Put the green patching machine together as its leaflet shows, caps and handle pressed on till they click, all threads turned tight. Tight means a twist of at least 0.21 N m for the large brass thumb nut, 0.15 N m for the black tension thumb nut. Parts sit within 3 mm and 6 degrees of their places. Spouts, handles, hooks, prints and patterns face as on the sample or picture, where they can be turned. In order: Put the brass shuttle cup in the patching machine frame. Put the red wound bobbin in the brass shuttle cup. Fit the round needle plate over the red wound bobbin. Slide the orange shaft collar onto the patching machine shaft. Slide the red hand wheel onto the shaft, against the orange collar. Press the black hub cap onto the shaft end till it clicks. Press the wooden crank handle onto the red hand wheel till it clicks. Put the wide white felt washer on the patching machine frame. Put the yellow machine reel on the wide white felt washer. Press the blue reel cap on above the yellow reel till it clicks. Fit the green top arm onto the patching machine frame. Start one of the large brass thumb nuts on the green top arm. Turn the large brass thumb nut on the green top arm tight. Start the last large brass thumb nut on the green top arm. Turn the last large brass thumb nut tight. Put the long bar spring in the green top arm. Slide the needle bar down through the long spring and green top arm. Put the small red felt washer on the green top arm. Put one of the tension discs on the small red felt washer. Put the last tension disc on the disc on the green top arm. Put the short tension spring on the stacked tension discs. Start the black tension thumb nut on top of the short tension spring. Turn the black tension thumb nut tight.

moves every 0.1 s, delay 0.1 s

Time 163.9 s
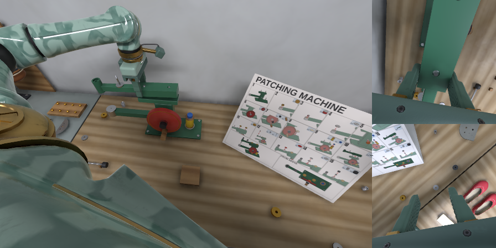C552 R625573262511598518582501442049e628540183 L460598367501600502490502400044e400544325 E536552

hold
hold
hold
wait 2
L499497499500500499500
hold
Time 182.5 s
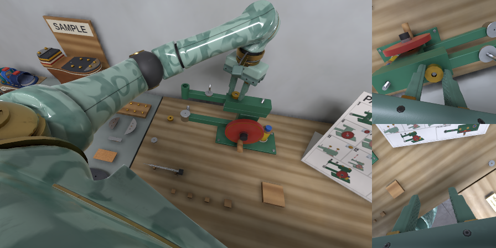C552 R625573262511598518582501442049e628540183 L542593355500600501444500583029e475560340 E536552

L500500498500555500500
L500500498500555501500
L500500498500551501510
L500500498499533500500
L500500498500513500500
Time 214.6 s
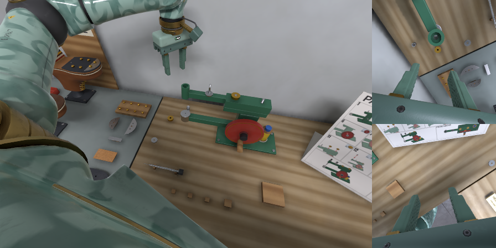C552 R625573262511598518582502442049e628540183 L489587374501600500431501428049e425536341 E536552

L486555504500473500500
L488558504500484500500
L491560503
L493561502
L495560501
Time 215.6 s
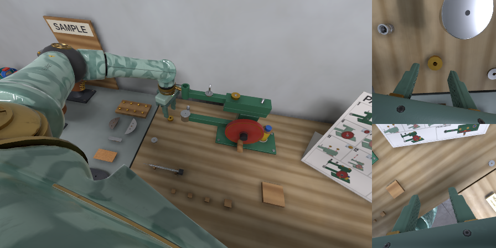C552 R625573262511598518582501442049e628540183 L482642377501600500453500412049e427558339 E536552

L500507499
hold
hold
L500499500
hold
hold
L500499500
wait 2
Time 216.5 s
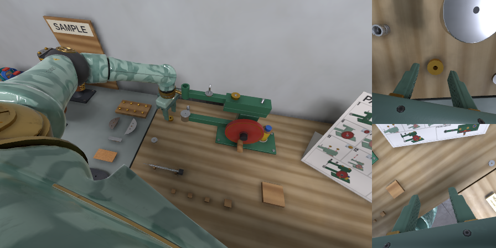C552 R625573262511598518582501442049e628540183 L482643377501600500453500412049e428558339 E536552

L500504499501499500500
L500509498501498499500
L499511497
L499510499500499500500
L500509500
L500507500
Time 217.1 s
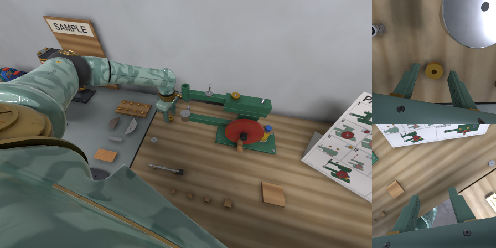C552 R625573262511598518582501442049e629540183 L482648376501600501455501411049e429561339 E536552

hold
hold
L500499499500500500460
L500500500500500500460
L500500500500500500460
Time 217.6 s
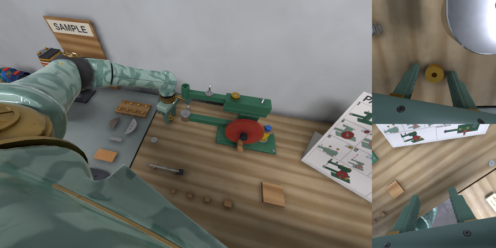C552 R625573262511598518582501442049e628540183 L482649376501600501455501411030e429561339 E536552

L500500500500500500490
L500500500500500500490
L500500500500500499490
hold
L500500499500500500500
hold
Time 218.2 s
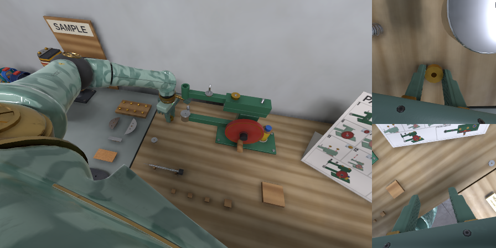C552 R625573262511598518582501442049e628540183 L482649376502600500455501411028e429561339 E536552

hold
hold
L499489498
L497476495
L495460492
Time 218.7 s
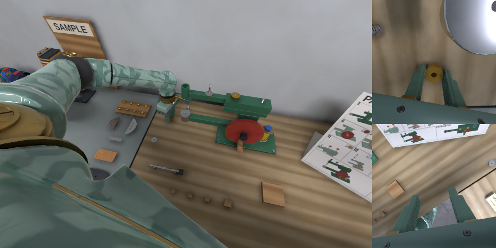C552 R625573262511598518582501442049e628540183 L482646376502600501455501411028e426559339 E536552

L494451489
L492443487e477472496
L490440486
L488440486499498500500
L487440485499495500500
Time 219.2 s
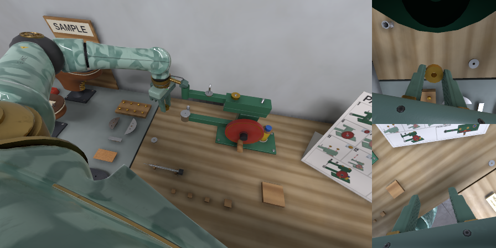C552 R625573262511598518582501442049e628540183 L478619369502600501455502411028e414546335 E536552

L486439485499491501500
L486439484499487501500
L486439484499484500500
L486440484499482500500
L488440484499480501500
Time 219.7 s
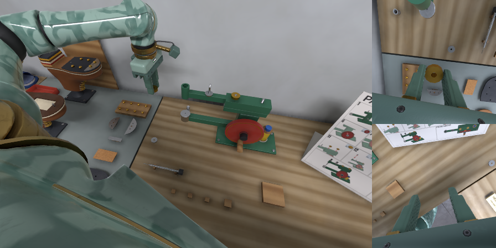C552 R625573262511598518582501442049e628540183 L471587361502600501475502403028e404537329 E536552

L492439483499480501500
L502439483499480500500
L514443485499480500500
L532454489499481501500e530468516
L548466493499481501500e542466520
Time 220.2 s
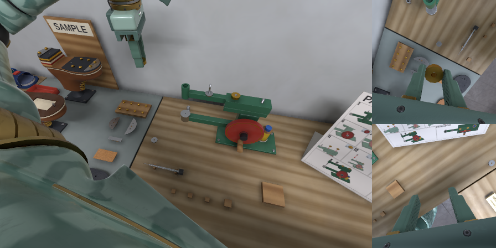C552 R625573262511598518582501442049e629540183 L472557352502600501511501401028e410526332 E536552

L558481496500480500500
L562492498500480499500
L562501501501480499500
L563506502501481499500
L563510502501481499500
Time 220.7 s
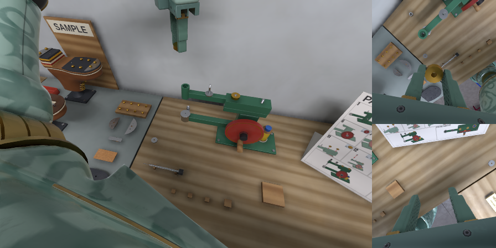C552 R625573262511598518582501442049e628540183 L503551352500600500545500411028e437515341 E536552

L562513502500481499500
L562516502500480499500
L561520502501480498500
L560524502501481498500
L558527501501481498500
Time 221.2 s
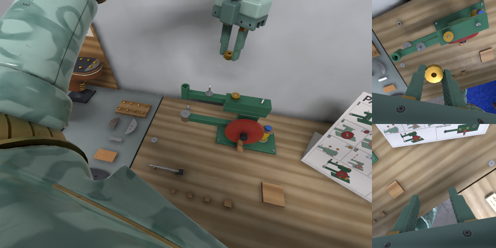C552 R625573262511598518582501442049e628540183 L535559353500600500573500432028e468515341 E536552

L554531499501483499500
L549534497501485499500
L540536495501489499500
L529534494501494498500
L518528494500497498500
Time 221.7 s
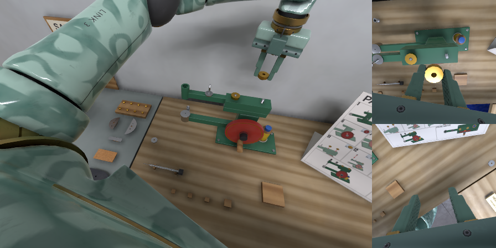C552 R625573262511598518582501442049e628540183 L560576352500600501589500454028e491524335 E536552

L509521495500499499500
L503512497
hold
hold
hold
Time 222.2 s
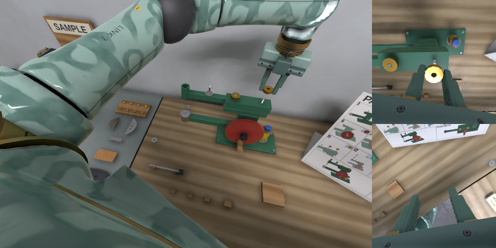C552 R625573262511598518582501442049e628540183 L565584350501600501589499455028e493528334 E536552

hold
L500500500
L500502499
L501504498499500500500
L500505499
L500504499
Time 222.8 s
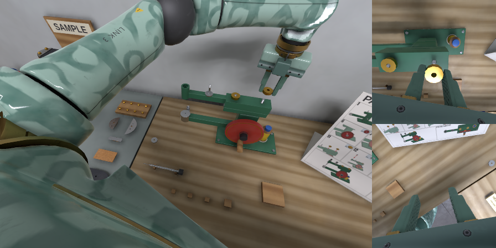C552 R625573262511598518582501442049e628540183 L565585350501600500589499455028e494529334 E536552

L500504499
L500505499
L499505500
L499504500
L500504500
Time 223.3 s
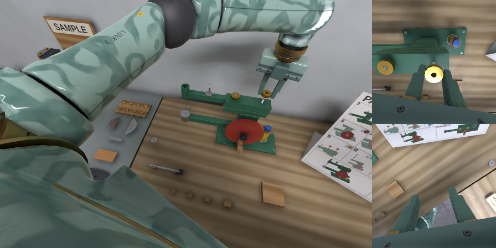C552 R625573262511598518582501442049e628540183 L565588350501600500589499455028e494530335 E536552

L500504499
L500505499
L499505500
L499504500
L499504499
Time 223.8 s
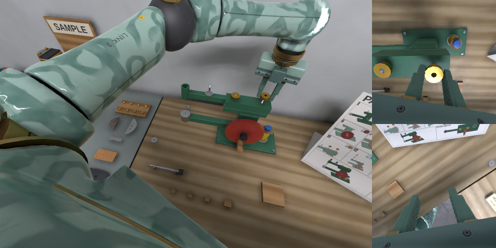C552 R625573262511598518582501442049e628540183 L565591350501600500589499455028e494532335 E536552

L500505499
L500505500
L500504500
L500503500
L499502499
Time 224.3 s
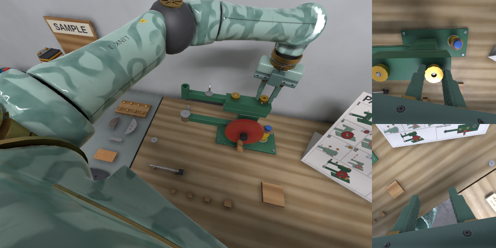C552 R625573262511598518582501442049e628540183 L565593350501600500589499455028e494533335 E536552

L500500499500500500500
hold
hold
L500500499500523500500
L500500499500545500500
L500500499500554500500
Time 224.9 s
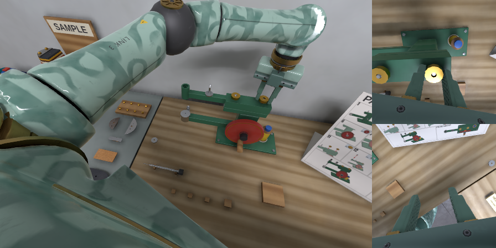C552 R625573262511598518582501442049e628540183 L565593350501600500578499437028e494535335 E536552

L500500499500556500500
L500500499500556500500
L500500499500556500500
L500500499500555500500
L500500498501555500500
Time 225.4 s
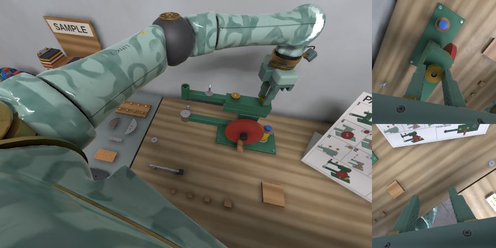C552 R625573262511598518582501442049e628540183 L565593350501600499488499401028e494541335 E536552

L500500498501555500500
L500500498500555500500
L500500498500556500500
L501500498500556500500
L501500498500555500500
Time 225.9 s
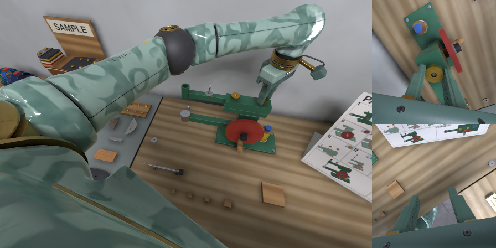C552 R625573262511598518582501442049e628540183 L565594350501600500410501457028e494546334 E536552

L501500498500555500500
L501500498500556500500
L501500498500556500500
L501500498500556500500
L501500498500555500500e502505498
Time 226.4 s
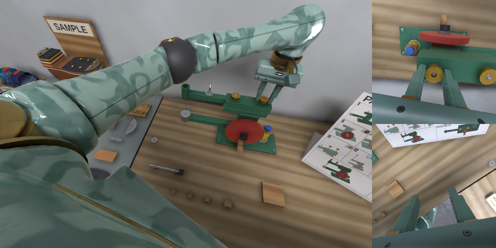C552 R625573262511598518582501442049e629540183 L565594350501600500416501554028e495551333 E536552

L501500498500555500500
L501500498500555500500
L501500498500555500500
L501500498500552500510
L502500498500533500500
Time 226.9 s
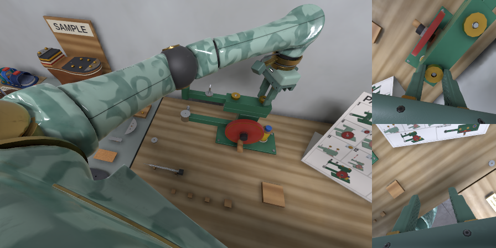C552 R625573262511598518582501442049e629540183 L565594350501600500499500600028e496554331 E536552

L501500498500513499500
hold
L499499500500496500500
L500499500500476500500
L500500499500456500500
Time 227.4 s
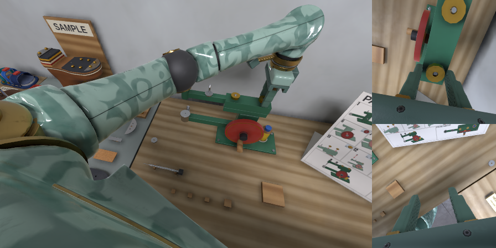C552 R625573262511598518582501442049e628540183 L565594350501600500514500599038e496554331 E536552

L499500500500445500500
L499499500500443500500
L499499500500443500500
L499500500500443500500
L500500500500443500500
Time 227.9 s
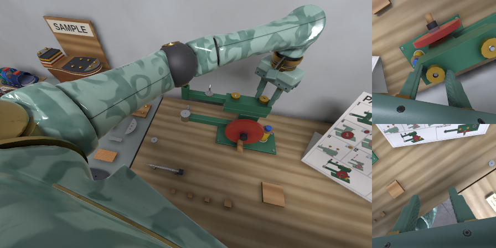C552 R625573262511598518582501442049e628540183 L565594350501600500424500565038e495550333 E536552

L500499500500443500500
L499499500500443499500
L499499500500443499500
L499500500499443500500
L500499500499443500500
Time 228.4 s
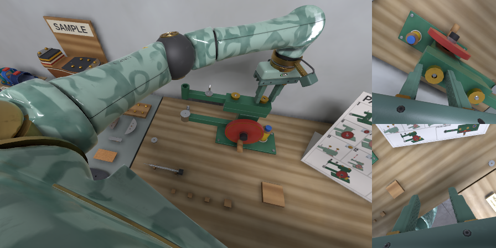C552 R625573262511598518582501442049e628540183 L565594350501600500405501467038e494546334 E536552

L500499499500443500500e499487502
L499500500500443500500
L499499500500443500500
L499499500499443500500
L500499499500443500500
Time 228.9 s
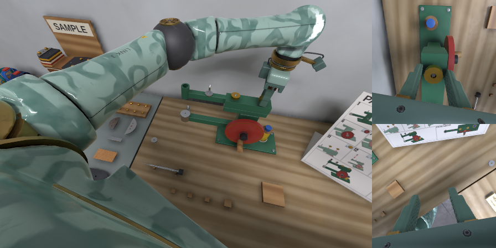C552 R625573262511598518582501442049e628540183 L565594350501600500481500402038e494540335 E536552

L500500500500443500500
L500500499500443499500
L499499500500443499500
L499499500500443500500
L499499500499443500500e502486498
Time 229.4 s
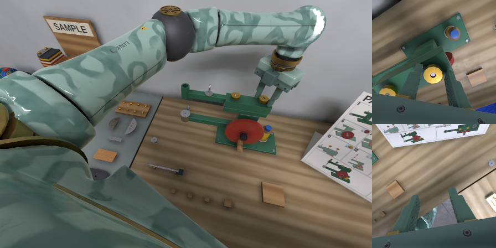C552 R625573262511598518582501442049e628540183 L565594350501600500575499434038e494535335 E536552

L500500500499443500500
L499499500500443500500
L499499500500443500500
L499499500500447499500
L500499500500466499500
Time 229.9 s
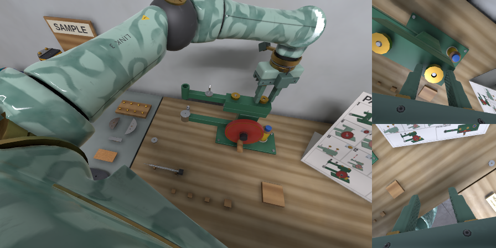C552 R625573262511598518582501442049e628540183 L565594350501600499595500531038e495530334 E536552

L499499500500487500500
hold
L500500499500501500462
L500500499
hold
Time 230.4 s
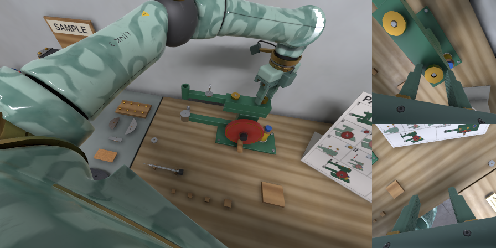C552 R625573262511598518582501442049e628540183 L565594350501600500587499550029e495529334 E536552

L500499500500500500500
hold
hold
L500500499500523500500
L500500499500546500500
L500500499500556500500
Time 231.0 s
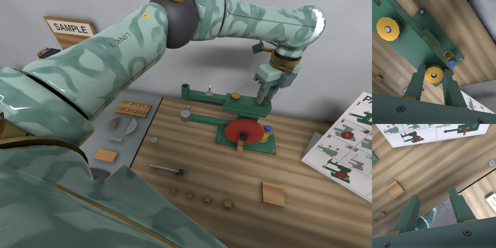C552 R625573262511598518582501442049e628540183 L565594350501600499598499520029e494531334 E536552

L500500499500556500500
L500500499500556500500e499508501
L500500499500554500500
L500500499500541500500
L500500499500528500500
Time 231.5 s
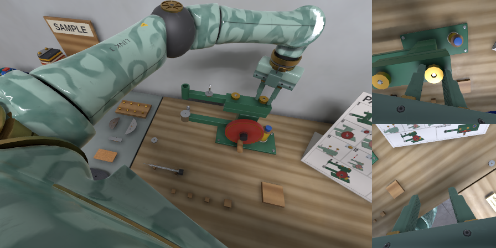C552 R625573262511598518582501442049e628540183 L565594350501600499574499433029e494536335 E536552

L500500499500520500500
L500500499500519500500
L500500499500519500500
L500500499500521500500
L500500499500533500500
